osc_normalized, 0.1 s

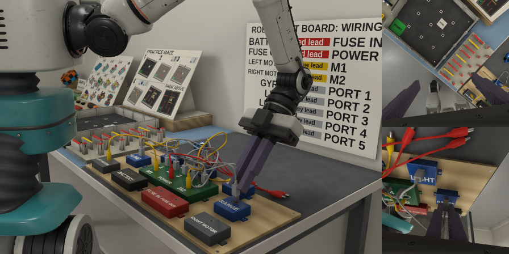R -33 -516 68, -41 47 -78, -76 -65 0, 13. L 439 -43 330, 0 0 -100, 0 -100 0, 128. Base. Camera -709 -447 364, 97 4 -25, 4 -100 0

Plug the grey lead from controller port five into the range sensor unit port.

[0.001, -0.003, -0.026, 0.000, 0.000, 0.000, 1.00, 0.000, 0.000, 0.000, 0.000, 0.000, 0.000, -1.00, 0.000, 0.000, 0.000]
